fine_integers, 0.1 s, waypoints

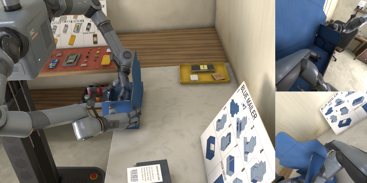R 443 -110 926, 6 97 -25, 98 -10 -17, 96, tips 17 -13 122, 29 105 123, 6 107 125, -18 107 121. L 350 78 852, -65 -45 -61, -67 72 19, 96, tips 17 20 118, 29 -106 123, 6 -107 124, -18 -107 121. Base. Camera 660 -1117 1686, -13 82 -55, 99 9 -10
44331,-11009,92573,-15279,-12026,-10028,9600,1713,-1282,12192,2900,10528,12318,560,10686,12467,-1800,10724,12144,35005,7811,85207,9158,-20337,1972,9600,1659,1962,11810,2906,-10597,12349,560,-10691,12425,-1794,-10650,12121,0,0,0

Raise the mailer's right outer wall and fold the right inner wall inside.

44570,-10909,92406,-15296,-12029,-10008,9600,1656,-1309,12183,2909,10322,12413,560,10702,12465,-1817,10724,12146,35019,7972,84567,9165,-20140,1753,9600,1088,1642,11900,2923,-10583,12356,560,-10682,12471,-1706,-10164,12267,-2,-2,0
